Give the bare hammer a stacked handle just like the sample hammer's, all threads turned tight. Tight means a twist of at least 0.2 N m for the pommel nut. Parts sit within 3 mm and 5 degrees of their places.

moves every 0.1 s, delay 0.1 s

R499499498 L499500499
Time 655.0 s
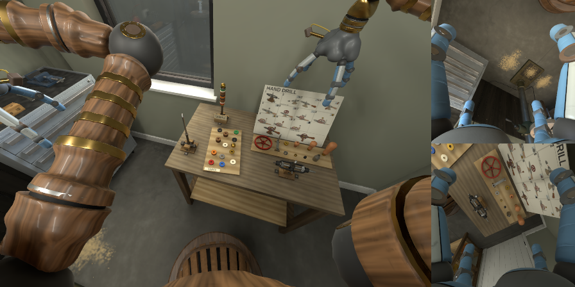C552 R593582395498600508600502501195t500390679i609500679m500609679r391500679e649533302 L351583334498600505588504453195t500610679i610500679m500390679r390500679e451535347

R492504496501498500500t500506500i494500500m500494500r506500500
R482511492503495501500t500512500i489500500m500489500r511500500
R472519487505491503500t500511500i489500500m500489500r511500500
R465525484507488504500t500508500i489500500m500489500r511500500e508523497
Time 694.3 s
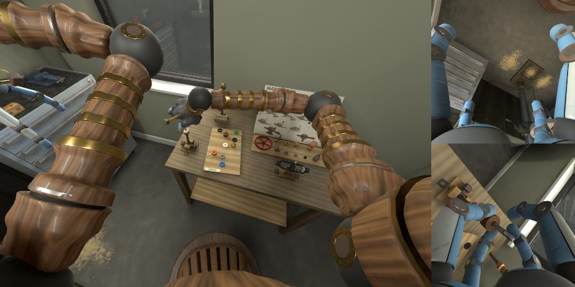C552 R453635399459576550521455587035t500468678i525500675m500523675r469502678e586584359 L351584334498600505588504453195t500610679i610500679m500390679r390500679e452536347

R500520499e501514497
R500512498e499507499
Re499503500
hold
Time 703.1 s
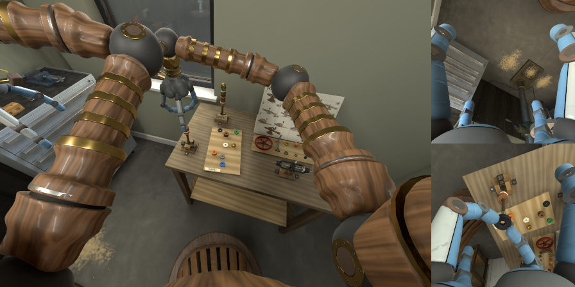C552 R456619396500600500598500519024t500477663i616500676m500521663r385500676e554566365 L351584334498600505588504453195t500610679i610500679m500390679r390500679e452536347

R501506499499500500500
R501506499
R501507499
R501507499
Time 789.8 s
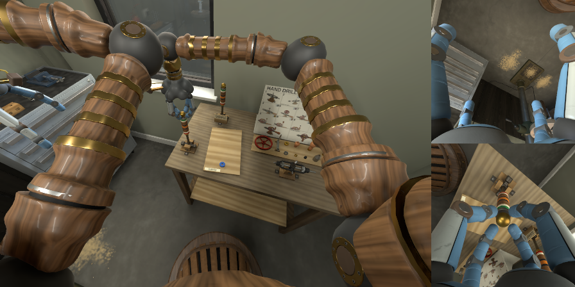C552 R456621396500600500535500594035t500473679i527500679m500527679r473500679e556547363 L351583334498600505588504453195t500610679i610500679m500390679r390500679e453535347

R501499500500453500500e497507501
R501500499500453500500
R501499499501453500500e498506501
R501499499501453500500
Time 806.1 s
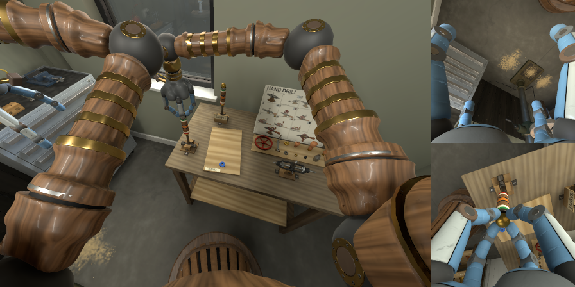C552 R456622397500600500599500514021t500479679i520500679m500520679r479500678e554538362 L351583334498600505588504453195t500610679i610500679m500390679r390500679e453535347

R501499499500513500500
hold
hold
R501499498501497500500t500506497i492500496m499491495r508499496
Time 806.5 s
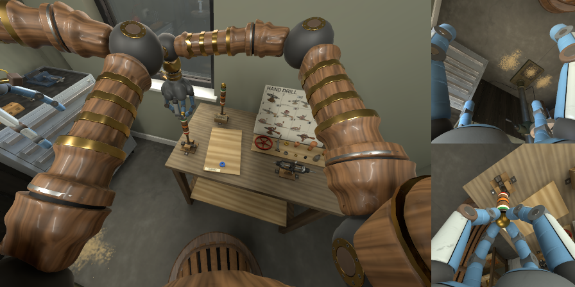C552 R456622397500600500600500496021t500479679i520500679m500520679r479500678e553537361 L351583334498600505588504453195t500610679i610500679m500390679r390500679e453535347

R502499498500494500500t500502499i497500499m500496499r503500499
R502498498500493500500t500499500i501500500m500501500r499500500
R501499498500492500500t500499500i501500500
R501499499500486500500t500499500i502500500m500502500r498501500e497504501
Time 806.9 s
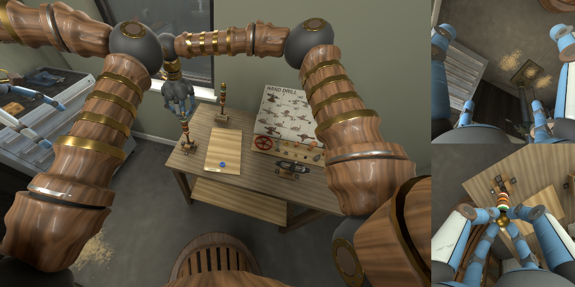C552 R456622396500600500600500504024t500478679i522500679m499521680r478499679e554537361 L351584334498600505588504453195t500610679i610500679m500390679r390500679e453535347

R501499499500478500500t500498500m500502500r497500500
R501499499500467500500t500495500i505500500m500506500r495500500e502528506
R501499499500458500500t500496499r496500500
R502501500500454500500
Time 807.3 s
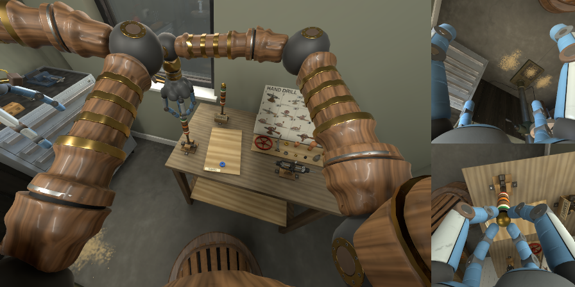C552 R456622397500600500590500544032t500474679i525500679m499525679r474499679e555542363 L351583334498600505588504453195t500610679i610500679m500390679r390500679e453535347

R501499499500453500500
R501499498500453500500r500501500e500509501
R501499499500453500500
R501499499500454500500e498507501
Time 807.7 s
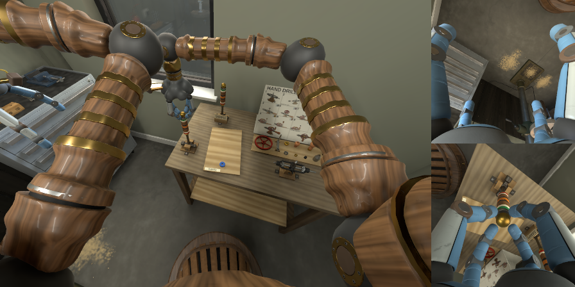C552 R456622397500600500539500592036t500473679i527500679m499528679r473500679e555548364 L351583334498600505588504453195t500610679i610500679m500390679r390500679e453535347

R501500499500454500500
R501499499500453500500e497506501
R501499499500453500500
R501499499500453500500e497507501
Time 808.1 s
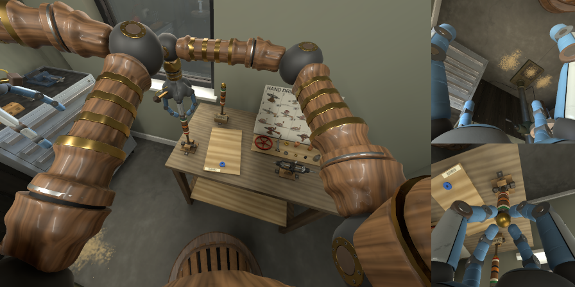C552 R456622397500600500470500595036t500473679i527500679m499528679r473500679e556550364 L351583334498600505588504453195t500610679i610500679m500390679r390500679e452535347

R501500499500453500500
R501499499501453500500e497505501
R501499499501454500500
R501499499500454500500e498503500
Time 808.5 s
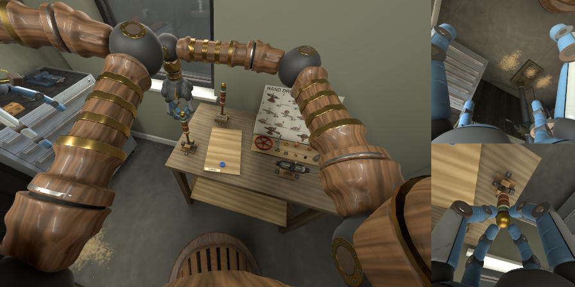C552 R456622397500600500414500552036t500473679i527500679m499528679r473500679e556553364 L351584334498600505588504453195t500610679i610500679m500390679r390500679e453535347

R501500498500453500500
R501499499500453500500e499504500
R501499499500453500500
R501499499500453500500e496506501
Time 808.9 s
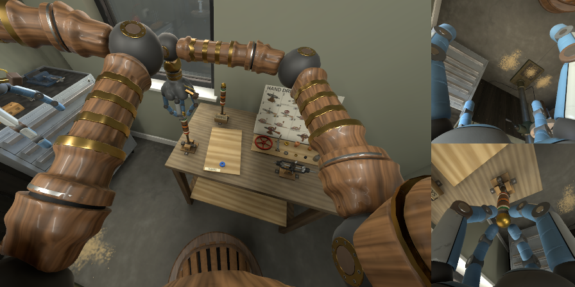C552 R456622397500600500401500483036t500473679i527500679m499528679r473500679e556554364 L351583334498600505588504453195t500610679i610500679m500390679r390500679e453535347

R501499498501453500500
R501499499501453500500e499503500
R501500499500454500500
R501499499500454500500e498502500
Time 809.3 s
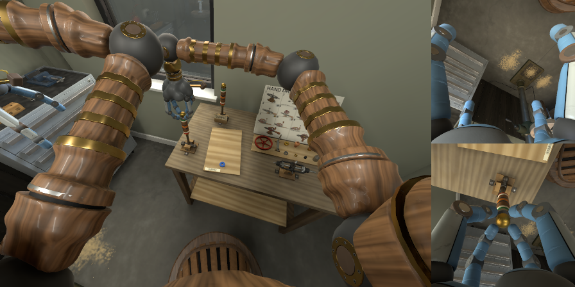C552 R456622397500600500437500423036t500473679i527500679m499528679r473500679e556555364 L351584334498600505588504453195t500610679i610500679m500390679r390500679e452535347

R501499499501453500500
R501498499501453500500
R501499498500453500500e499504500
R501499499500453500500
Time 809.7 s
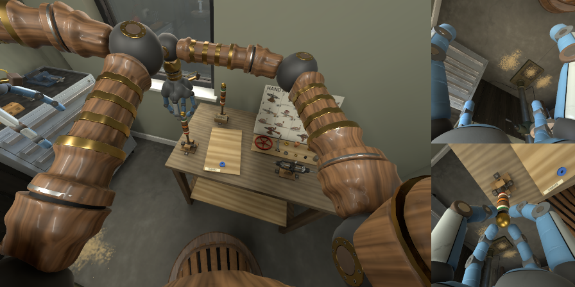C552 R456622397500600500503500400036t500473679i527500679m499528679r473500679e556557365 L351583334498600505588504453195t500610679i610500679m500390679r390500679e453535347

R501499499500453500500e498502500
R501500499500456500500
R501499499500462500500
R501499499500473500500
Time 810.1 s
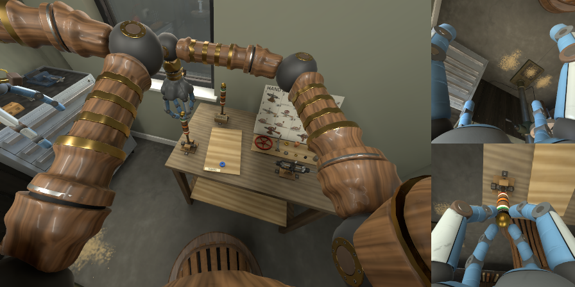C552 R456622397500600500565500424036t500473679i527500679m499528679r473500679e555557365 L351583334498600505588504453195t500610679i610500679m500390679r390500679e453535347

R501499499501487500500
Re499500500
hold
hold
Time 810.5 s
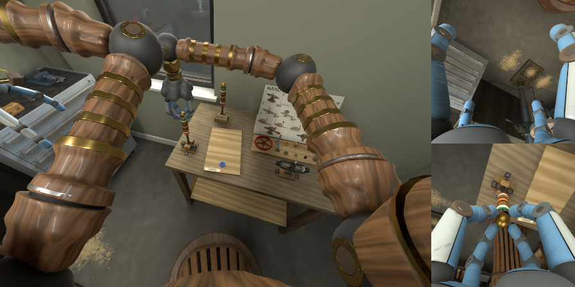C552 R456622397500600500578500437036t500473679i527500679m499528679r473500679e555558365 L351584334498600505588504453195t500610679i610500679m500390679r390500679e453535347

R501500498500501500500t500504500i494500499m501494499r505500500
R501500498500502500500
R501499499500503500500t500504500m500494500r505500500
R501499499500503501500t500504500i495500500m500495500r505500500
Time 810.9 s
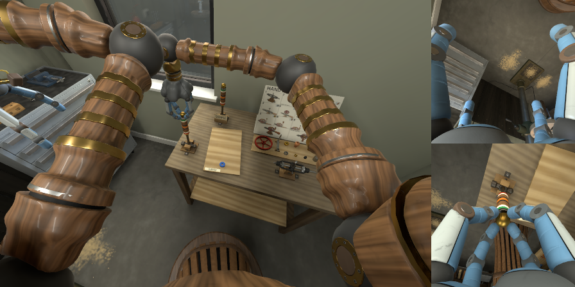C552 R456622396500600500577500436027t500476679i523500679m500523679r477500679e555558365 L351584334498600505588504453195t500610679i610500679m500390679r390500679e453535347

R501499499500505501500t500504500m500495500r505500500
R501499499500510500500t500501500i499500500m500498499r501500499
R501500499500519500500t500508496i488500493m500487493r513499493e497498500
R501500499500528500500t500516490i476500485m500476485r524499485
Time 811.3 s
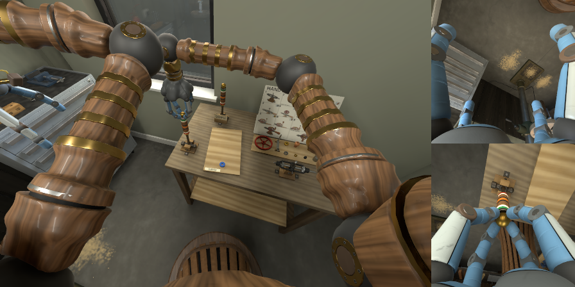C552 R456622396500600500568500427023t500478679i522500679m501521680r479501679e555558365 L351584334498600505588504453195t500610679i610500679m500390679r390500679e452535347

R501499499500537500500t500521487i469500479m499469479r531499480
R501499499500544500500r530500480e497499500
R501498499500547500500t500519488i471500481
R501498499500547500500e497499500
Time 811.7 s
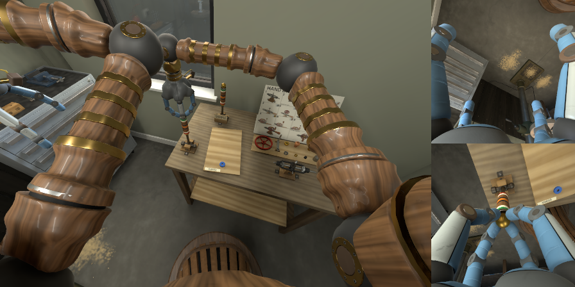C552 R456622396500600500516500401020t500480678i520500678m500519678r480500678e556557364 L351583334498600505588504453195t500610679i610500679m500390679r390500679e453535347

R501498499500547500500
R502498499500547500500e498498500
R502498499500547500500
R502498499500547500500e497497500
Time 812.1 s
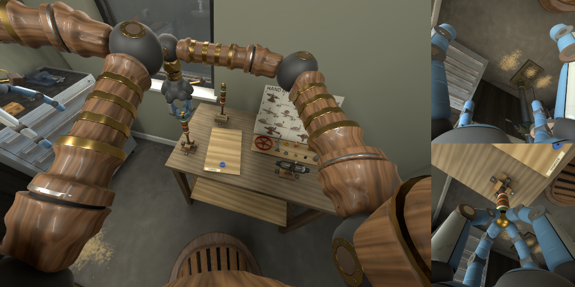C552 R456622396500600500447500415020t500480678i520501678m500519678r480500678e556556364 L351584334498600505588504453195t500610679i610500679m500390679r390500679e453535347

R501498499500547500500
R501498499500547500500e497498500
R502498499500547500500
R502498499500547500500e500497499
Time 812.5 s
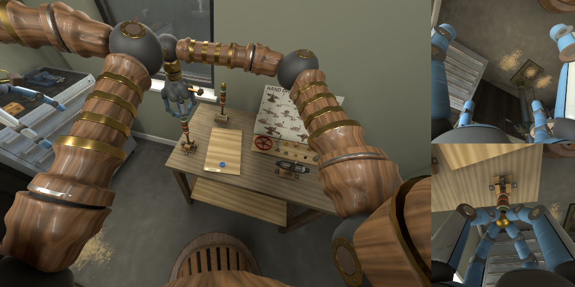C552 R456623396500600500404500471020t500480678i520501678m500519678r480500678e556555364 L351584334498600505588504453195t500610679i610500679m500390679r390500679e453536347

R502498499500547500500
R502498498500547500500e498499500
R502498498500545500500
R502498498500541500500e497497500
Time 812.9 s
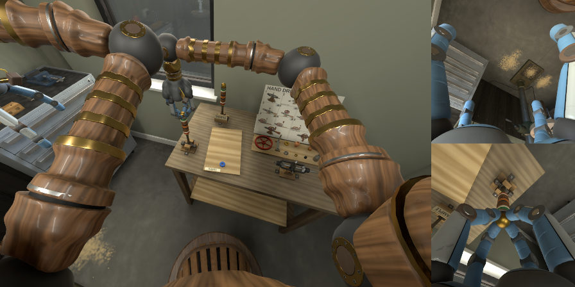C552 R456622396500600500409500540020t500480677i520501678m500520678r480500678e556554364 L351583334498600505588504453195t500610679i610500679m500390679r390500679e453535347

R502498498500537500500
R502498498500532500500e497498500
R502498498500528501500
R502498498500525501500
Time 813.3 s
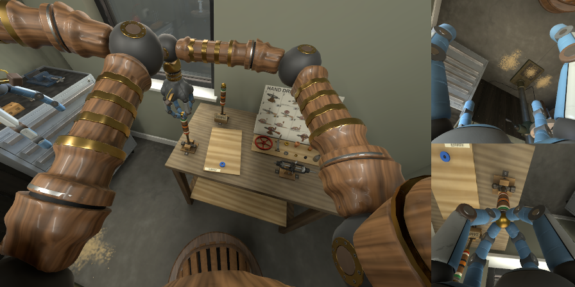C552 R456622396500600500442500581020t500480677i520501678m500520678r480500678e556552364 L351584334498600505588504453195t500610679i610500679m500390679r390500679e453535347

R502498498500522500500i471499481m501470480e497499500
R502498498500520500500
R502498498500518500500
R502498498499517500500
